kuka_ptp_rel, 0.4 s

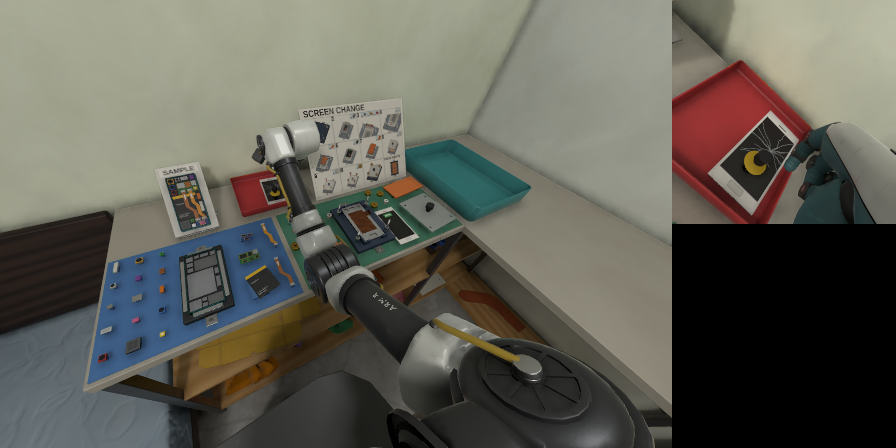R joints 59 1 75 2 -88 -5, 694 -235 79, 1 -2 -100, 100 7 0, 43, tips 16 7 121, 15 85 122, 6 44 74, -10 40 66, -21 39 60. Torso joints 231. Base. Head -32 40. Camera 134 -46 522, 55 -40 -73, -52 -85 7

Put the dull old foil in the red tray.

PTP_REL {A1 -5.32, A2 11.50, A3 11.70, A4 20.05, A5 -7.48, A6 -15.90}
GRIP(17.4)
SET_thumb({thumb_x 1.5, thumb_y 14.6, thumb_z -7.3})
SET_index({index_x 1.6, index_y -14.0, index_z -5.6})
